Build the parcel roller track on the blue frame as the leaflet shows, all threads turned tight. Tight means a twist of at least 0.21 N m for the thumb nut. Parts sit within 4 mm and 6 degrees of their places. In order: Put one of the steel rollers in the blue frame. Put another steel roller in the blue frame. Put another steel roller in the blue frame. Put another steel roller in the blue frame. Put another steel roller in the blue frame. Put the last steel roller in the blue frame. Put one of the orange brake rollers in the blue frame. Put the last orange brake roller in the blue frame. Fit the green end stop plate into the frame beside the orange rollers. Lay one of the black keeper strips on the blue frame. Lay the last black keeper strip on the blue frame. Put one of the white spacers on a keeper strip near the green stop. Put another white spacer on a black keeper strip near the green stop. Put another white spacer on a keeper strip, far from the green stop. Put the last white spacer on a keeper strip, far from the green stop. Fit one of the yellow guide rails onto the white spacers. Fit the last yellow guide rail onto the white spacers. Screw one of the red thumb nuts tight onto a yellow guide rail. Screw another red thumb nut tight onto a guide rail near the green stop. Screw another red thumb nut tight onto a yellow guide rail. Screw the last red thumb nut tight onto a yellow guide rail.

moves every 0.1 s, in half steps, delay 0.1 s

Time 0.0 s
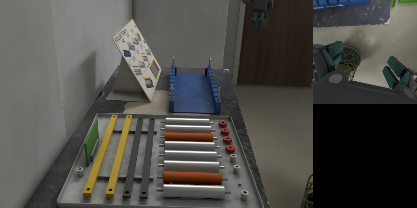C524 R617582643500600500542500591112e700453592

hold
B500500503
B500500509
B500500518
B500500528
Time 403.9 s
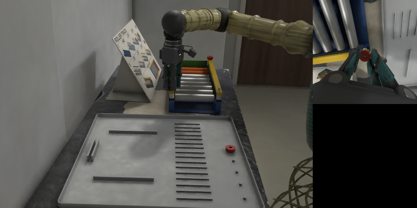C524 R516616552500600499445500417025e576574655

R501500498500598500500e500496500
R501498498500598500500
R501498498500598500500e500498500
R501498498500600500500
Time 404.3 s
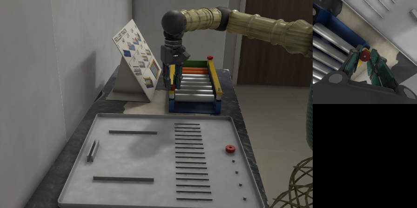C524 R516616552500600499403500477025e576573656

R501498498500600500500e500496500
R501498498500598500500
R501498498500600500500e500498500
R501498498500600500500
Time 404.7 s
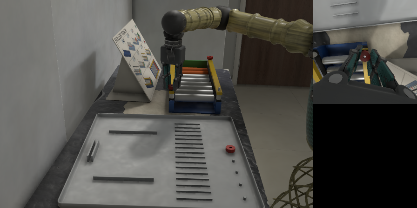C524 R516616552500600499413501549025e576572656

R501498498500600500500e500498500
R501498498500600500500
R501498498500600500500e500498500
R501498498500598500500
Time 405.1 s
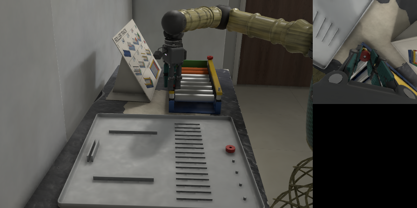C524 R516616552500600499471501596025e577571656

R501498498500600500500e498494496
R501498498500600500500
R501498498500600500500e500498500
R501498498500602500500
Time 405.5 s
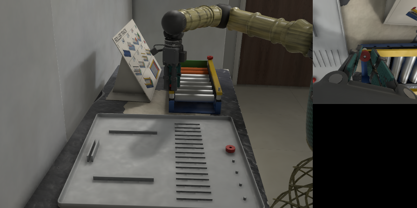C524 R516616552500600499543500590025e577569656

R501498498500602500500e500498500
R501498498500598500500
R501498498500566500500
R501498498500530500500
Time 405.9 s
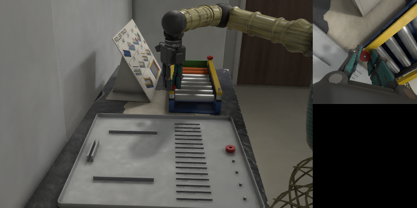C524 R516616552500600500591500543027e577569656

hold
hold
R501498498500506500511
hold
